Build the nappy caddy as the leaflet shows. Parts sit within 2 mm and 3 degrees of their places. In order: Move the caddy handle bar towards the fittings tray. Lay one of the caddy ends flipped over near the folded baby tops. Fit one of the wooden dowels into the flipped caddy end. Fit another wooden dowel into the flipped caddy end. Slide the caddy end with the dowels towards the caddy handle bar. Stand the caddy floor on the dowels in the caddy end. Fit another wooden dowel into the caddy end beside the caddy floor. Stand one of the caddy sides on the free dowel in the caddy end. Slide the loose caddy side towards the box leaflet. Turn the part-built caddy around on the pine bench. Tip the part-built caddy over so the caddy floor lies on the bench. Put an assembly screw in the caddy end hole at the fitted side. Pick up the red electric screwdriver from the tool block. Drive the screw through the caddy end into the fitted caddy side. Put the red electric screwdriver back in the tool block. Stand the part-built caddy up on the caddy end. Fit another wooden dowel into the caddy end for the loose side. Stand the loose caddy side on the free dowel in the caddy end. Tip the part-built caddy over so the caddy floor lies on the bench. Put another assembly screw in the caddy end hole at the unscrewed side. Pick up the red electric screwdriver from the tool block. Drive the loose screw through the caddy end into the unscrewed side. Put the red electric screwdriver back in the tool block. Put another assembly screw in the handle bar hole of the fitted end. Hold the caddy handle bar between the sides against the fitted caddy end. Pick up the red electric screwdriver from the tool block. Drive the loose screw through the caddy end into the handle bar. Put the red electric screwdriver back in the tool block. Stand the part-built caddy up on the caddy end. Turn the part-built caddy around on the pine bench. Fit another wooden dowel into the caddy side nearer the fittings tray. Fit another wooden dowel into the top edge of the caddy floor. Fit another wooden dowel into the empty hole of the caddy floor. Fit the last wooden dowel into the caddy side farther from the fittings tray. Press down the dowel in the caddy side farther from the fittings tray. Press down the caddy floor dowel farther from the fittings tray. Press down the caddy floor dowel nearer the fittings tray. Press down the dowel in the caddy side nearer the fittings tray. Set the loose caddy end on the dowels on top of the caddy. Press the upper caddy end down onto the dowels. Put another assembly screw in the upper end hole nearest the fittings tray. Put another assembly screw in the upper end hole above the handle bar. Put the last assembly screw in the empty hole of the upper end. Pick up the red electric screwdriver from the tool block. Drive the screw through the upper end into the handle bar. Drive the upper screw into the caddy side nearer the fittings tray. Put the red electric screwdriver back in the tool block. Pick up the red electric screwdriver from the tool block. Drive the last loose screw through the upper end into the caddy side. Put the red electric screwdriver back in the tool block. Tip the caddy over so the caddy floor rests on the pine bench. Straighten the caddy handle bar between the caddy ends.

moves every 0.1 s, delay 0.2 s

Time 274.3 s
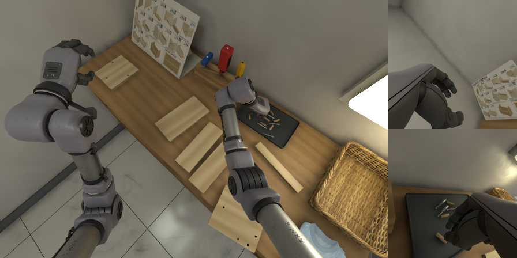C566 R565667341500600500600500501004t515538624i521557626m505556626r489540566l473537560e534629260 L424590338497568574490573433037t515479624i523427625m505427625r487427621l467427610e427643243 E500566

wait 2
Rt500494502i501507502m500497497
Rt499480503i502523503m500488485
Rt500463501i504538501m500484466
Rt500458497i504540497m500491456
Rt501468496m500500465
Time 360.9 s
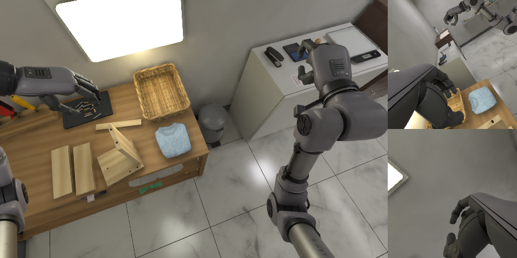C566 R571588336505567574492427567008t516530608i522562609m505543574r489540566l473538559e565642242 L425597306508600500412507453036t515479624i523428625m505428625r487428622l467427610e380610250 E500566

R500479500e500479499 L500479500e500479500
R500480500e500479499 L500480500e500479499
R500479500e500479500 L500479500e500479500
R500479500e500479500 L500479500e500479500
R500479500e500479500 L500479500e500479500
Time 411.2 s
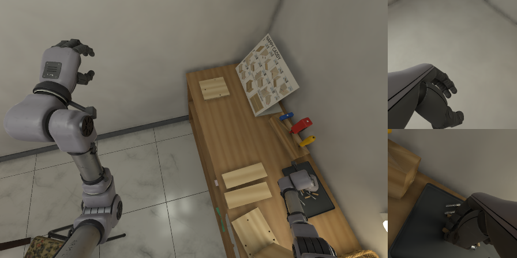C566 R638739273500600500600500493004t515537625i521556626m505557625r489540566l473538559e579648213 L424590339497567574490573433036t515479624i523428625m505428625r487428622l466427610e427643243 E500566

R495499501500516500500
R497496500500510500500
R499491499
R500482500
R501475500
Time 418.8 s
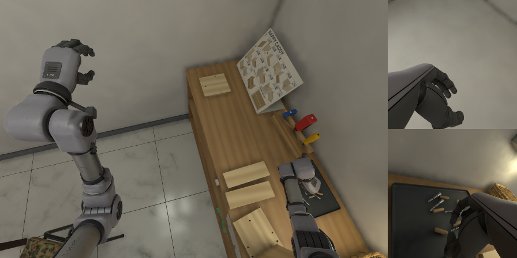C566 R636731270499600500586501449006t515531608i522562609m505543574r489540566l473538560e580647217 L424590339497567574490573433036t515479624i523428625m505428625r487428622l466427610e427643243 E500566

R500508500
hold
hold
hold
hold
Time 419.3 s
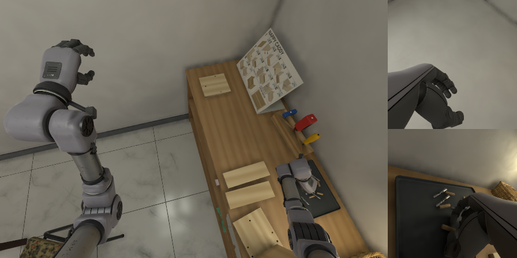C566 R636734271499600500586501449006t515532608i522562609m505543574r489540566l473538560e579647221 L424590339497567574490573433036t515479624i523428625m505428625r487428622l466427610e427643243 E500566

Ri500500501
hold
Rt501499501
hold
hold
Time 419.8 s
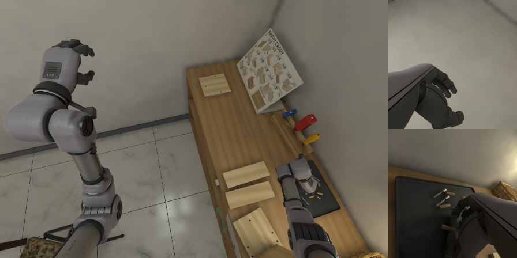C566 R636734271499600500586501449006t515532608i522561610m505543574r489540566l473538560e578647221 L424590339497567574490573433036t515479624i523428625m505428625r487428622l466427610e427643243 E500566

hold
Rt500499500
hold
Rt500503500i500496500
Rt500505500i500495500
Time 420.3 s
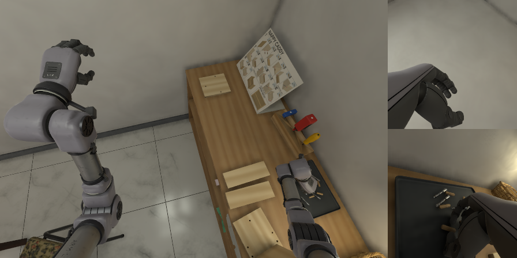C566 R636734271499600500586501449006t516531608i522561610m505543574r489540566l473538560e579647221 L424590339497567574490573433036t515479624i523428625m505428625r487428622l466427610e427643243 E500566

hold
Rt499504500i499495500
Ri499495500
Rt500502500
Rt500499499i500499499 L500500500
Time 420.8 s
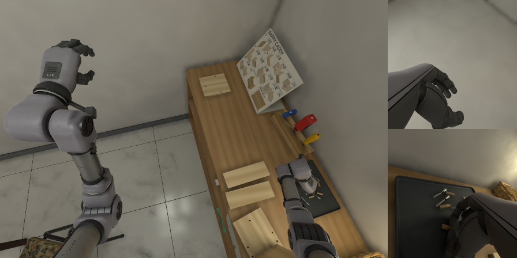C566 R636734271499600500586501449000t515536608i522555610m505543574r489540566l473538560e579647221 L424590339497567574490573433036t515479624i523428625m505428625r487428622l466427610e427643243 E500566

Rt501502498i500498498m500500497r500500498l500500498
Rr500500497
Rt501504499i500497499m500500497l500500497
Rm500500497r500500497
Rm500500497r500500497l500500498
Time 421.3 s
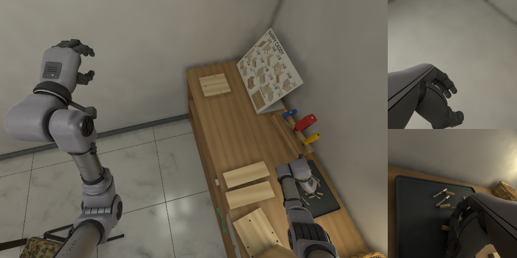C566 R636734271499600500586501449000t516536607i521554609m505543571r489540563l473538557e578647221 L424590339497567574490573433036t515479624i523428625m505428625r487428622l466427610e427643243 E500566

Ri500497499m500500497l500500498
Rt501504499m500500497r500500497l500500498
R500499499i500496498m500500497l500500498
R500495499
R500492500m500501498r500501498l500501498
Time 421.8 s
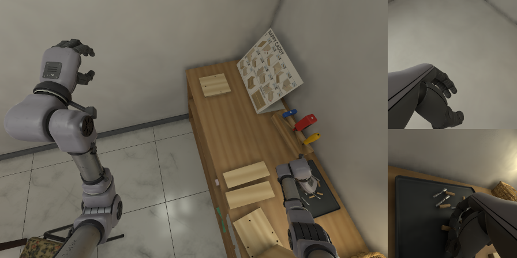C566 R636734271499600500586501449000t516537608i521554609m505544567r489540559l473538554e579647220 L424590339497567574490573433036t515479624i523428625m505428625r487428622l466427610e427643243 E500566

R500490501
R500486501
R500479500
R501479500
R500488500
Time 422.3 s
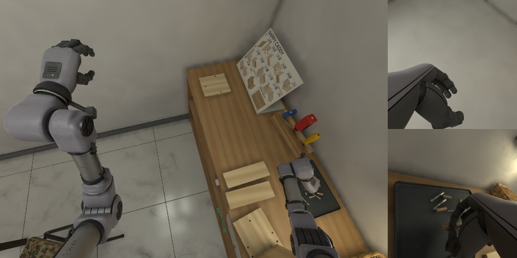C566 R636728271499600500586501449000t516537608i521554609m505545565r488541557l473539552e580647215 L424590339497567574490573433036t515479624i523428625m505428625r487428622l466427610e427643243 E500566

R500497500
hold
hold
hold
R500492500
R500483501
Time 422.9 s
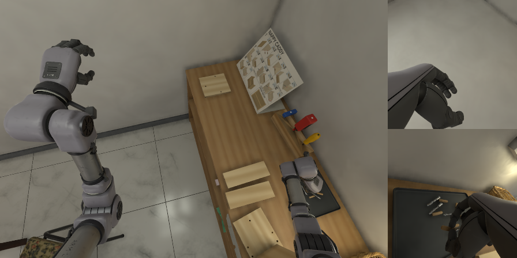C566 R636725271499600500586501449000t516537608i521554609m505545565r488541557l473539552e581647214 L424590339497567574490573433036t515479624i523428625m505428625r487428622l466427610e427643243 E500566

R501473501
R500469500
R500469500
R500472500499500500500
R500478500
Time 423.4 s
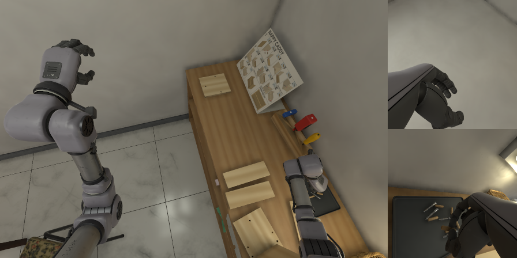C566 R636713271500600500586500449000t516537608i521554609m505545565r488541557l473539552e586646208 L424590339497567574490573433036t515479624i523428625m505428625r487428622l466427610e427643243 E500566

R500483500
R499491500
hold
R500500500
hold
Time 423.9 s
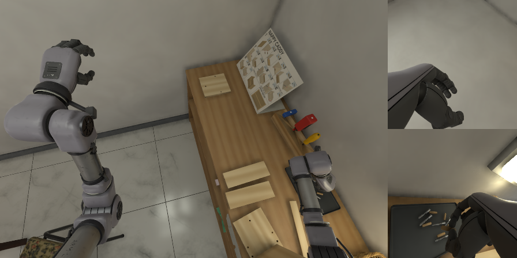C566 R636705271500600500586500449000t516537608i521554609m505545565r488541557l473539552e588645206 L424590339497567574490573433036t515479624i523428625m505428625r487428622l466427610e427643243 E500566

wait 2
B498502500
B494509499
B488520498
B482531497
B476541496
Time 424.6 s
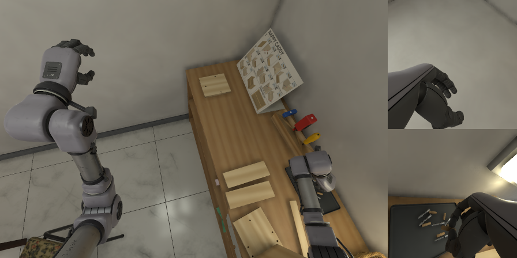C566 R636704271500600500586500449000t516537608i521554609m505545565r488541557l473539552e587645205 L424590339497567574490573433036t515479624i523428625m505428625r487428622l466427610e426643243 E500566

B471549495
B467554495
B465557495
B464559494
B466558494
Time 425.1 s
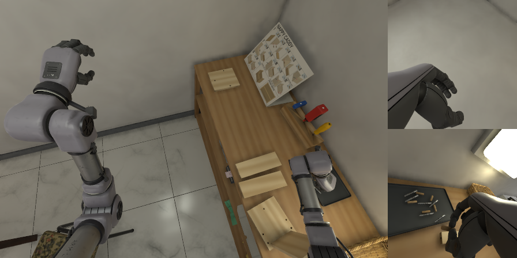C566 R636705271500600500586500449000t516537608i521554609m505545565r488541557l473539552e585645204 L424590339497567574490573433036t515479624i523428625m505428625r487428622l466427610e424643241 E500566

B468555495
B471549496
B474542496
B479533496
B485524497
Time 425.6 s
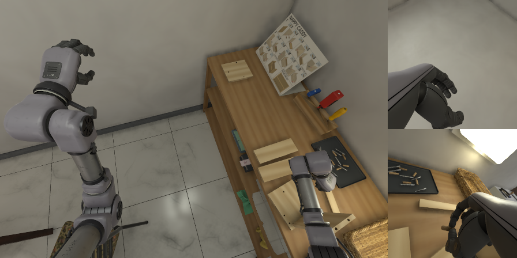C566 R636705270499600500586500449000t516537608i521554609m505545565r488541557l473539552e587645205 L424590339497567574490573433036t515479624i523428625m505428625r487428622l466427610e425643242 E500566

B493513499
hold
hold
hold
hold
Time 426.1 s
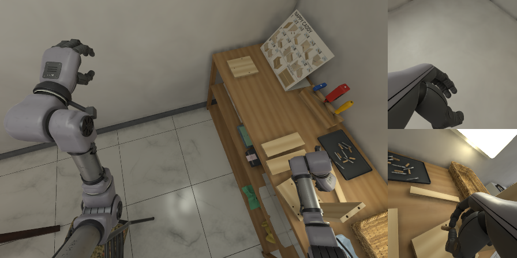C566 R636705271500600500586500449000t516537608i521554609m505545565r488541557l473539552e589645206 L424590339497567574490573433036t515479624i523428625m505428625r487428622l466427610e427643243 E500566

hold
hold
R498501504496493497500
R495502507492486494500
R491504508489480491500
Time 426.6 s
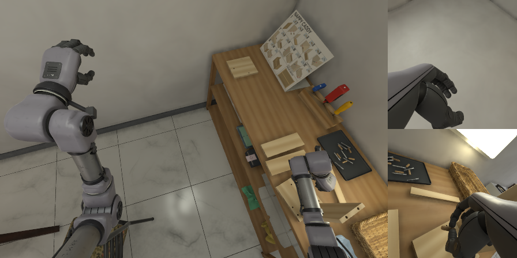C566 R636705271500600499586500449000t516537608i521554609m505545565r488541557l473539552e587646207 L424590339497567574490573433036t515479624i523428625m505428625r487428622l466427610e427643243 E500566

R491504505488476489500
R491504500487474488500
R491504496486474488500
R491504493486474488500
R491504490487475488500
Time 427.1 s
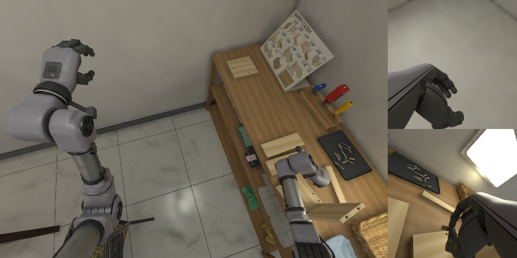C566 R633706272521596482597477489000t516537608i521554609m505545565r488541557l473539552e576650205 L424590339497567574490573433036t515479624i523428625m505428625r487428622l466427610e427643243 E500566

R491504486487474488500
R491505482487474488500
R491505478486474488500
R491505474487475488500
R492505471487475488500
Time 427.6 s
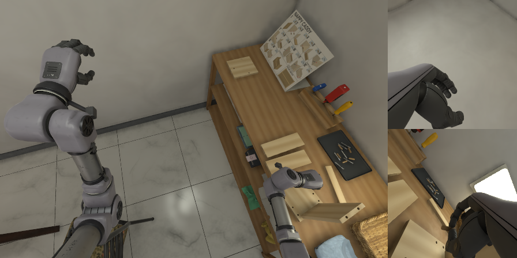C566 R629707266550583475583461539000t516537608i521554609m505545565r488541557l473539552e570651189 L424590339497567574490573433036t515479624i523428625m505428625r487428622l466427610e427643243 E500566

R492505466487474489500
R492505462486474488500
R493504459487474488500
R493505458488476489500
R495504459489479491500
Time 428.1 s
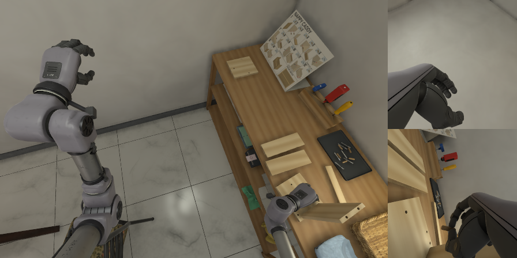C566 R625709250575564485548463579000t516537608i521554609m505545565r488541557l473539552e572644166 L424590339497567574490573433036t515479624i523428625m505428625r487428622l466427610e427643243 E500566

R496503466491483493500
R497502474493488495500
R499501486497494498500
R500501496499498500500
hold
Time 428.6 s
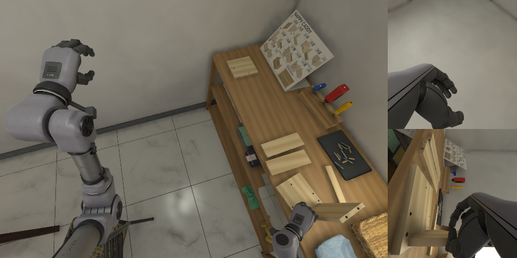C566 R622710233585552500516473595000t516537608i521554609m505545565r488541557l473539552e577634152 L424590339497567574490573433036t515479624i523428625m505428625r487428622l466427610e427643243 E500566

hold
hold
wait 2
R501499501
hold
hold
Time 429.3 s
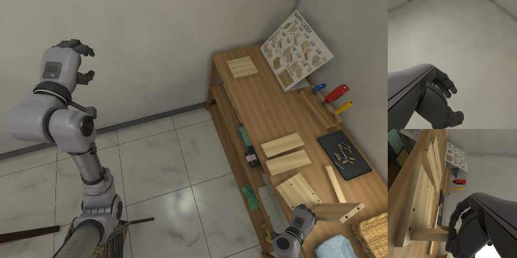C566 R623710233585553501516474595000t516537608i521554609m505545565r488541557l473539552e577634152 L424590339497567574490573433036t515479624i523428625m505428625r487428622l466427610e427643243 E500566

hold
R500503500501500494500
R500506500501500489500
R499509500501500484500
R499510500501500482500
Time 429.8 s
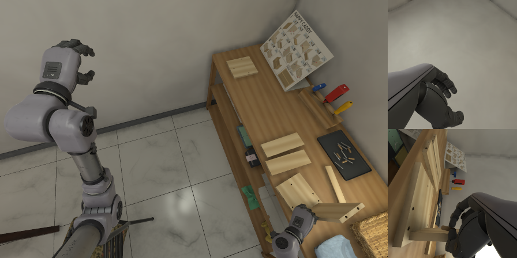C566 R623711233589546501514472595000t516537608i521554609m505545565r488541557l473539552e576636154 L424590339497567574490573433036t515479624i523428625m505428625r487428622l466427610e427643243 E500566

R499511500501500481500
R500512500501501481500
R500514499500501482500
R500516500500500485500
R499519499500500490500
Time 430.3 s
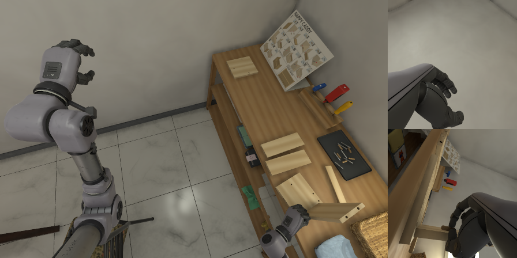C566 R623715233599515501504468595000t516537608i521554609m505545565r488541557l473539552e570645169 L424590339497567574490573433036t515479624i523428625m505428625r487428622l466427610e427643243 E500566

R499519500
R499513499
R500505499
hold
R500500500500500500500
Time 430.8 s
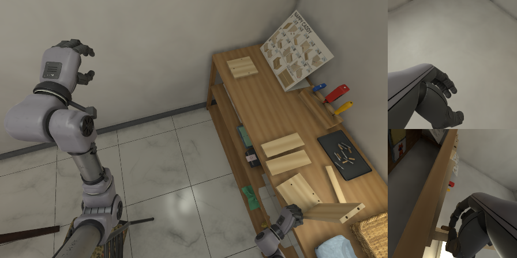C566 R623722233600506501501467595000t516537608i521554609m505545565r488541557l473539552e568650183 L424590339497567574490573433036t515479624i523428625m505428625r487428622l466427610e427643243 E500566

hold
hold
R501504500
R501507499500500501500
R500507500
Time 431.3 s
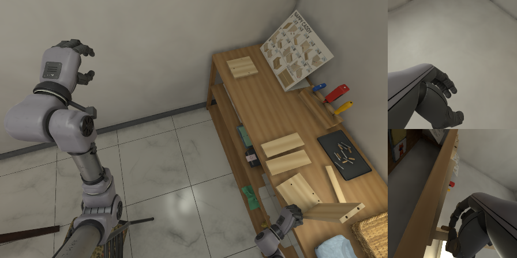C566 R623723233600506501501467595000t516537608i521554609m505545565r488541557l473539552e568650184 L424590339497567574490573433036t515479624i523428625m505428625r487428622l466427610e427643243 E500566

R500505499
R501503500
R502502501
R502501501
R502500501
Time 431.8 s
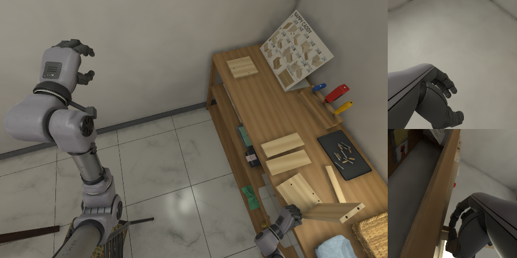C566 R623725233600507501501467595000t516537608i521554609m505545565r488541557l473539552e568651188 L424590339497567574490573433036t515479624i523428625m505428625r487428622l466427610e427643243 E500566

R502501501
hold
hold
R499500499
R498501499
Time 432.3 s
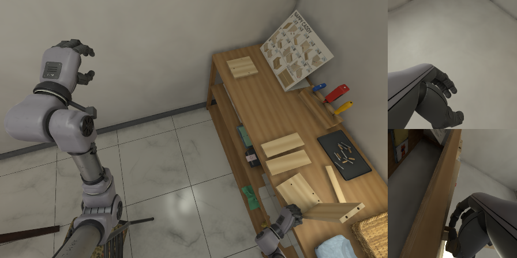C566 R624725233600507501501467595000t516537608i521554609m505545565r488541557l473539552e569651189 L424590339497567574490573433036t515479624i523428625m505428625r487428622l466427610e427643243 E500566

hold
hold
hold
hold
hold
hold
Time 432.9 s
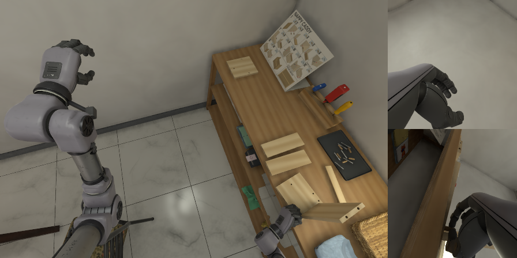C566 R624725233600507501501467595000t516537608i521554609m505545565r488541557l473539552e568651190 L424590339497567574490573433036t515479624i523428625m505428625r487428622l466427610e427643243 E500566

R500502499
R499502499
R499502500
R499502500
hold
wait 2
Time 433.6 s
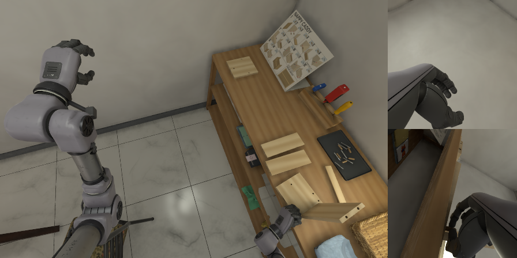C566 R623726233600506501501467595000t515537608i521554610m505545565r488541557l473539552e568652192 L424590339497567574490573433036t515479624i523428625m505428625r487428622l466427610e427643243 E500566

Rt501501500i500497499
Rt501500500i500499500
Rt500499500i500501500
hold
Rt500499500i500502500
Rt500498500i500502500
Rt500495500i501505500
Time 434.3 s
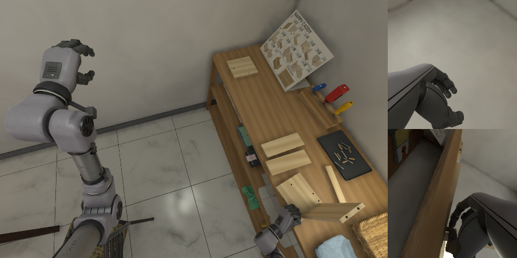C566 R623726233600507501501467595000t515536608i522555610m505545565r488541557l473539552e568652192 L424590339497567574490573433036t515479624i523428625m505428625r487428622l466427610e427643243 E500566

Rt500494500i501507500m500499504r500499504l500499503
Rt500496500m500499507r500499506l500499505
Rm500499507
Rm500500505r500500505l500500504
Rm500500503
Rl500500502
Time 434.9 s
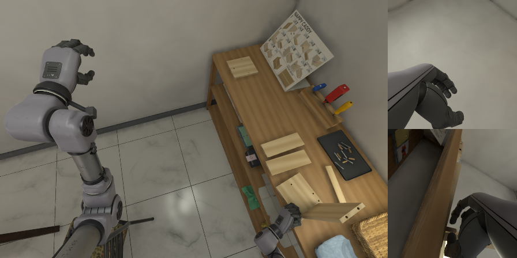C566 R623726233600507501501467595007t515531608i522562610m505543572r489540563l473538557e568652192 L424590339497567574490573433036t515479624i523428625m505428625r487428622l466427610e427643243 E500566

Rr500500501
hold
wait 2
R491496500
R482491499
R478480498499500500500
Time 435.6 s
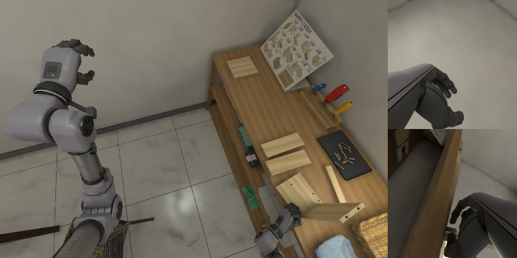C566 R622726233600506501501467595007t515531608i522563610m505543574r489540566l473538559e568652190 L424590339497567574490573433036t515479624i523428625m505428625r487428622l466427610e427643243 E500566

R481470499
R487466500
R490469500
R493476501
R495483500
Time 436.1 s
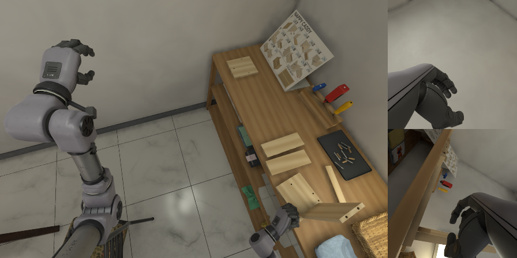C566 R614713233600507501502469595007t515531608i522563610m505543574r489540566l473538559e565646168 L424590339497567574490573433036t515479624i523428625m505428625r487428622l466427610e427643243 E500566

R497490500
hold
hold
hold
R503501517499498505500
R506502535497497511500
